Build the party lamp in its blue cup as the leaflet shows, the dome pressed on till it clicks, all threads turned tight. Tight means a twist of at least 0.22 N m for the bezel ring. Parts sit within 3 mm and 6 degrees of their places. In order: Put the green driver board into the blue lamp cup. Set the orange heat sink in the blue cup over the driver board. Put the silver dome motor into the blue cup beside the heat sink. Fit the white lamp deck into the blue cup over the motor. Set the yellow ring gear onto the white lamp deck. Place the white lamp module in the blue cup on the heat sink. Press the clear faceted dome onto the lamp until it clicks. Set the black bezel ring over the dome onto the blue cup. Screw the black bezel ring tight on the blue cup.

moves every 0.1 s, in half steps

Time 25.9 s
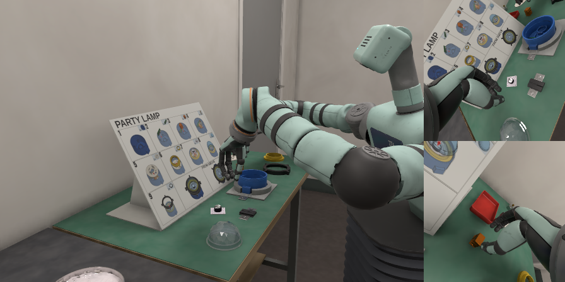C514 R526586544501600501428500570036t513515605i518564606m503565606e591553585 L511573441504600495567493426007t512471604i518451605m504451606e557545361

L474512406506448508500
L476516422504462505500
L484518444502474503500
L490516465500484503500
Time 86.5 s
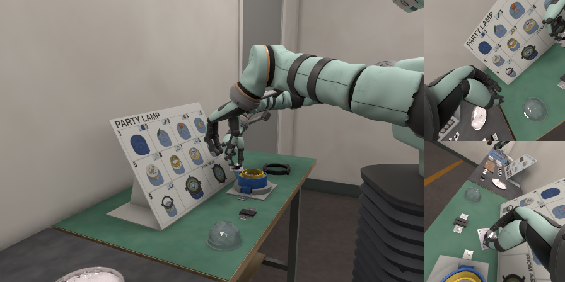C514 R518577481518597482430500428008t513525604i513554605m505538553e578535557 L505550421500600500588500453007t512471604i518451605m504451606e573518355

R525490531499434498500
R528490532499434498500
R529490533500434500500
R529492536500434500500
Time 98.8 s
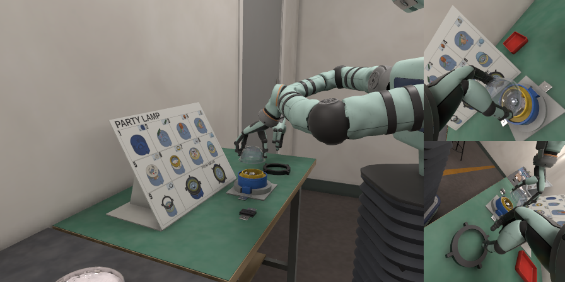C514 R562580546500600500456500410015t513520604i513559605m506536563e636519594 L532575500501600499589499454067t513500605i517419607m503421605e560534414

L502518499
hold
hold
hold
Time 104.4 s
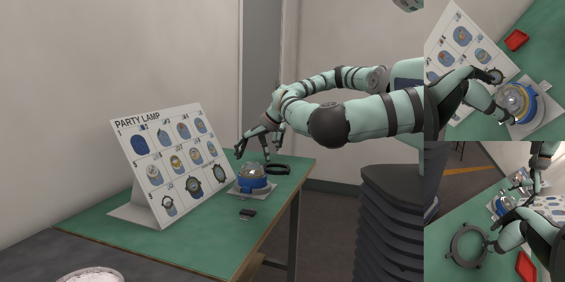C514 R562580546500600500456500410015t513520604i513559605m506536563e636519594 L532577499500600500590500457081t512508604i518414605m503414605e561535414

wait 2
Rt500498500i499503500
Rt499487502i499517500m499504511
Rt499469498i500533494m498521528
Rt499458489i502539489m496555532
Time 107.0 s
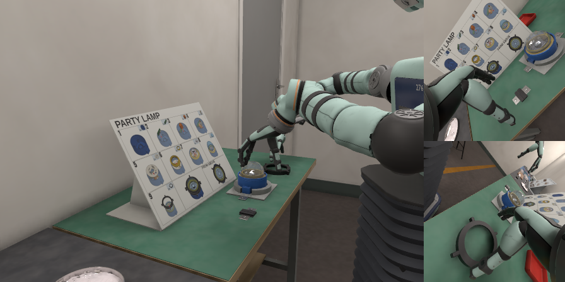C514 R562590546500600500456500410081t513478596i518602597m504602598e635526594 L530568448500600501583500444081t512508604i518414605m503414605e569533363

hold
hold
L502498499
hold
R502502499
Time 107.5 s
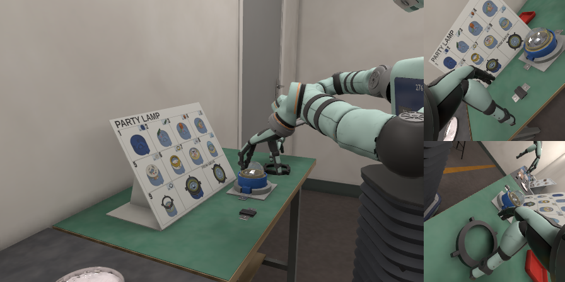C514 R562590546500600500456500410081t513477596i518602596m504602598e635526594 L530569447500600500583500444081t512508604i518414605m503414605e570533362

R500514500
R498524501
R498532501
R500532500
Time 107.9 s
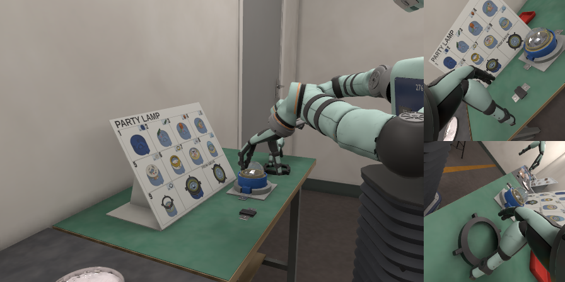C514 R561596546500600500456500410081t513477596i518602596m504602598e634530594 L530569447500600500583500444081t512508604i518414605m503414605e570533362

R502528499
R503520498
R503510498
R503504500
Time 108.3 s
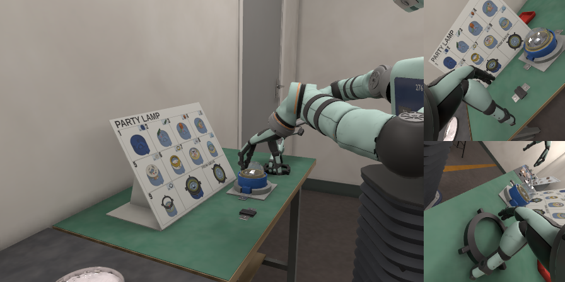C514 R562601546500600500456500410081t513477596i518602596m504602598e634534593 L530569447500600500583500444081t512508604i518414605m503414605e570533362

hold
hold
hold
R500496497t500504503i500495503m500496503
R500498497502500499500t500505503
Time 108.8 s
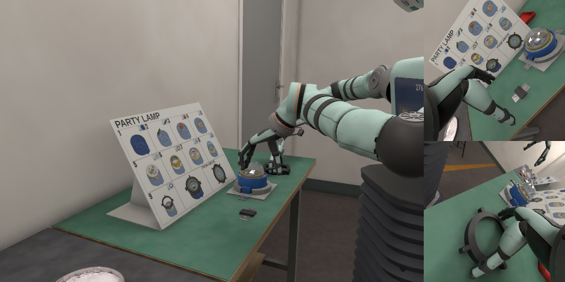C514 R561602546500600500456500410081t513479597i518600598m504600599e634534593 L530569447500600500583500444081t512508604i518414605m503414605e570533362

R500498497t500504503i500495503m500495503
Ri500496502m500495503
Rt500502501i500497502m500495503
Rt500502501i500497502m500496503
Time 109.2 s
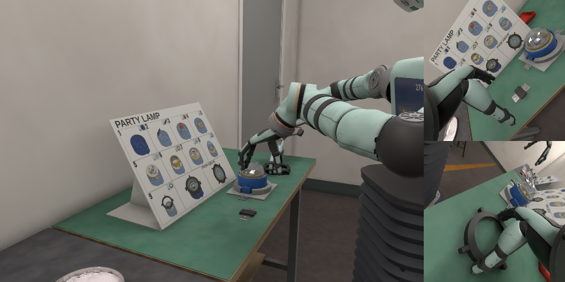C514 R561602546500600501456501410081t513482599i518596600m504595603e634535593 L530569447500600500583500444081t512508604i518414605m503414605e570533362

Rt500499500i500502499
Rt500501500i500499500m500499500
Rt500506502i500497501m500498500
Rt500507503i500496502m500497500
Rt500507502i500495502m500495501
Rt500508502i500495502
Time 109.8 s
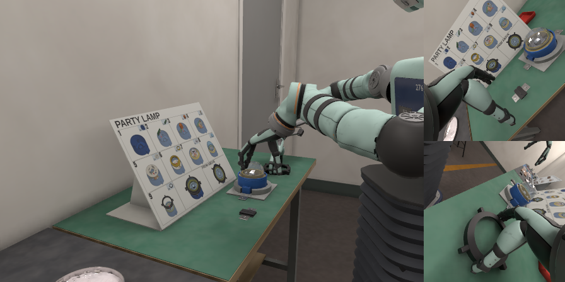C514 R561602546500600501456501410081t513484600i518594601m503594603e634535593 L530569447500600500583500444081t512508604i518414605m503414605e570533362

Rt500508503i500494503m500494502
hold
Rt500507502
R502496499
R503482500500498500500
R500462497500496500500
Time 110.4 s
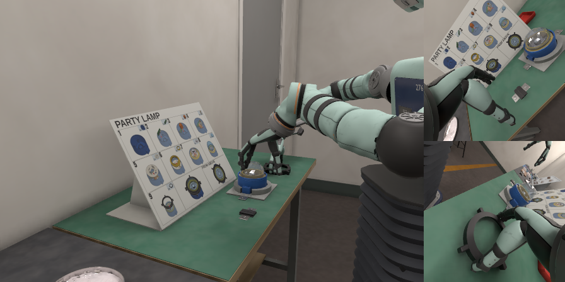C514 R561600546500600500457500410081t513485601i518595601m503594604e634534593 L530569447500600500583500444081t512508604i518414605m503414605e570533362

R496440488500488500500
R489424476500476500500
R477418457500464500500
R464420439500456500500
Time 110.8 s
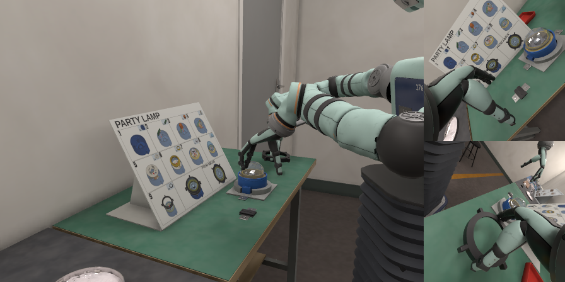C514 R558586541500600500473500404081t514485601i518595601m503594604e628530592 L530569447500600500583500444081t512508604i518414605m503414605e570533362

R453430425500450500500t498506502m501493501
R449442416499446498500
R446452410500444500500
R446458405500444500500
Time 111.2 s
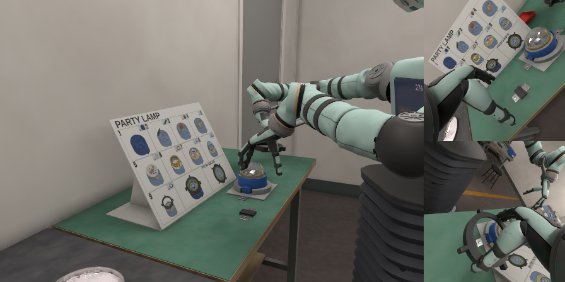C514 R547573523501600500513500401081t513484600i518594602m504593604e603534582 L530569447500600500583500444081t512508604i518414605m503414605e570533363

R446464405500448500500
R447474407500454503500
R454490416500464503500
R464508435501476502500
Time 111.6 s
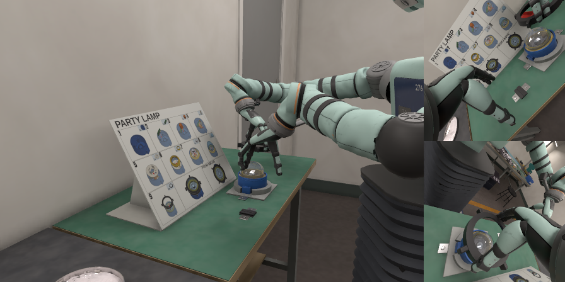C514 R535568503501600500547499412081t512484600i518594602m504593604e581533562 L530569447500600500583500444081t512508604i518414605m503414605e570533362

R480522465501486502500
R495526491i499495501
R503518500
hold
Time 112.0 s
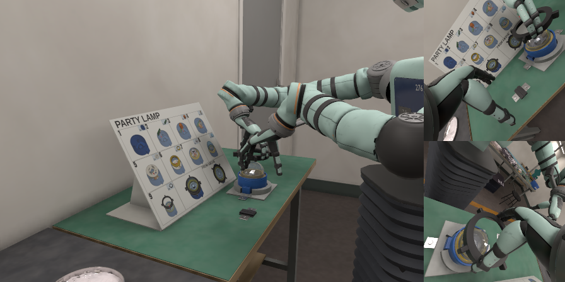C514 R532573498501600501553500415081t512484600i518594601m504593604e578536555 L530569447500600500583500444081t512508604i518414605m503414605e570533362

hold
hold
R502512503
R501528504500502500500
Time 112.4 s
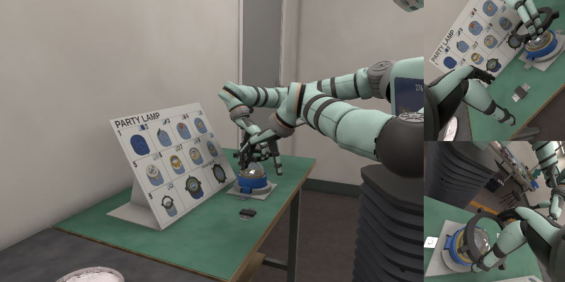C514 R532575499500600501552500415081t512484600i518594601m504593604e578536555 L530569447500600500583500444081t512508604i518414605m503414605e570533362

R502536503
R503540500
R503536500
R503528500
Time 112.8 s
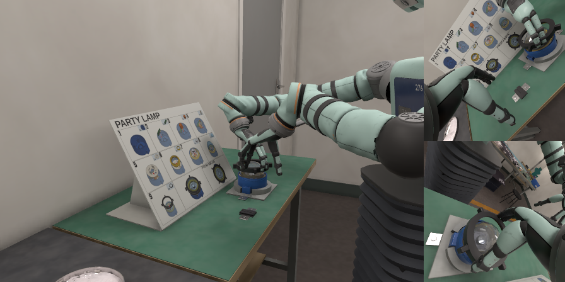C514 R532583499501600500552500414081t512484600i518594601m504593604e579541555 L530569447500600500583500444081t512508604i518414605m503414605e570533362

R503518500
R502508499
R502502499
hold
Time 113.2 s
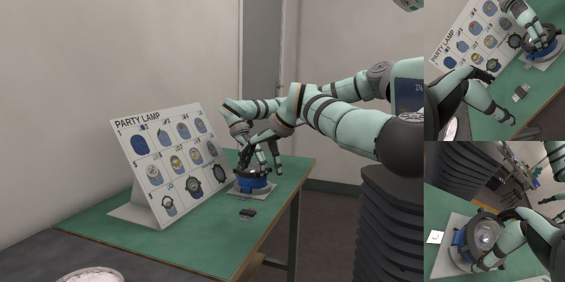C514 R532587499501600500552500414081t512484600i518594601m504593604e579543554 L530569447500600500583500444081t512508604i518414605m503414605e570533362

hold
hold
R503500500500502500500
R503502500
R503502500
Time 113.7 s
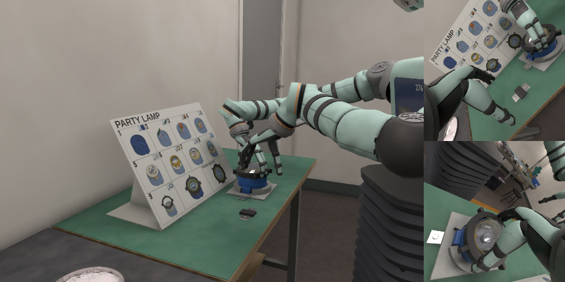C514 R532588499501600500551500414081t512484600i518594601m504593604e580544554 L530569447500600500583500444081t512508604i518414605m503414605e570533362

R503504500
R503504500
R503502500
R503500500
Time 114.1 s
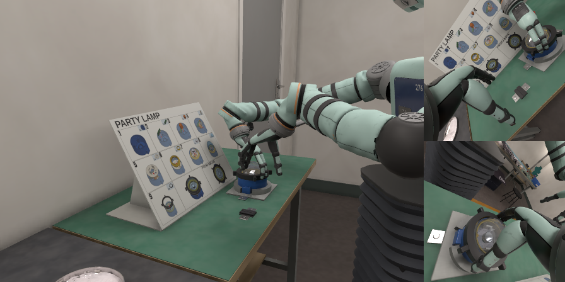C514 R532589499501600500551500414081t512484600i518594601m504593604e580544554 L530569447500600500583500444081t512508604i518414605m503414605e570533362

R502500499
R502500499
hold
R503498500
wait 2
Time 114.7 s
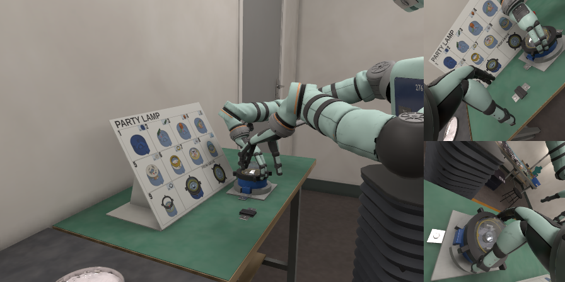C514 R532589499501600501551500414081t512484600i518594601m504593604e580545554 L530569447500600500583500444081t512508604i518414605m503414605e570533362

R503498500498524501500t500512503i499492503m500491502
R503498500498550501500t500517504i499489504m500489502
R503498500500572500500t500517504i499488504
R503500500500590500500t500517504m501488502
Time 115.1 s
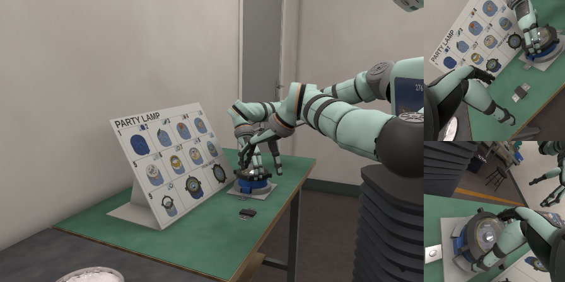C514 R532589499500600501511501401081t513485601i518594601m503593604e585547561 L530569447500600501583500444081t512508604i518414605m503414605e570533362

R503500500500600500500
R503500500500602500500
R502500499498600501500
R502500499498600501500e521506517
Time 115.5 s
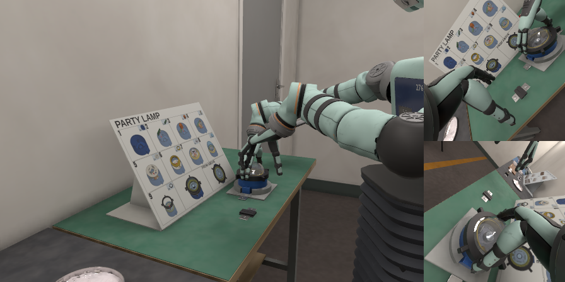C514 R532589499501600501439501421081t513485601i518594601m504593604e594546571 L530569447500600500583500444081t512508604i518414605m503414605e570533362

R502500499500600500500
R502500499500600500500
R502500499501602502500
R500500500501602502500
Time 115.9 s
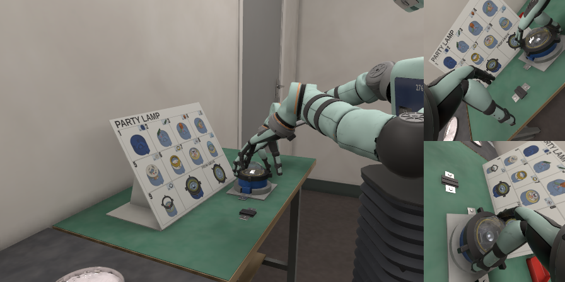C514 R532589499501600499401501485081t513485601i518594601m504593604e594550568 L530569447500600500583500444081t512508604i518414605m503414605e570533362

R500500500501602502500
R500500500501598502500
R500500500501576502500
R500500500503550500500
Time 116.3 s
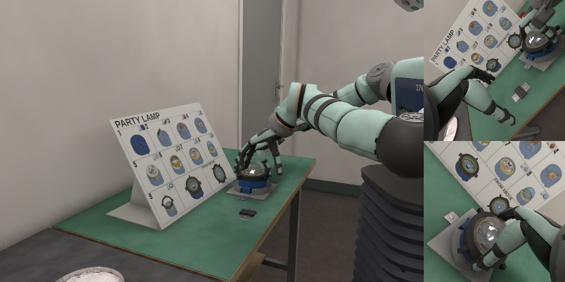C514 R532590499500600499412500547081t513485601i518594602m504593604e587556556 L530569447500600500583500444081t512508604i518414605m503414605e570533363

R500500500503526500500
hold
hold
R501498502t501512503i499492502m500491501
R500496500t500504501i500497501m500497501
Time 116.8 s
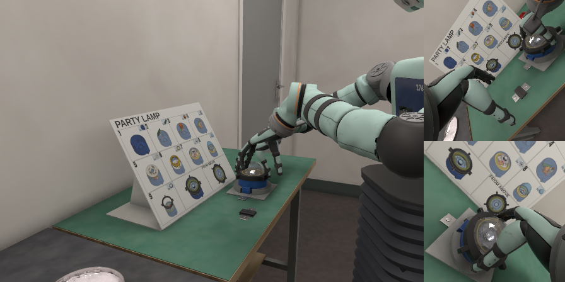C514 R532590499500600499415500553081t513485601i518594601m504593604e586557553 L530569447500600500583500444081t512508604i518414605m503414605e570533362

R502494499502498499500t500499500i500501500m500501500
R502490499502496499500t500499499i500501499m500501499
R502482499502494499500t500498499i500501499m500501499
R502478499500490500500t498498498i500502498m500502498
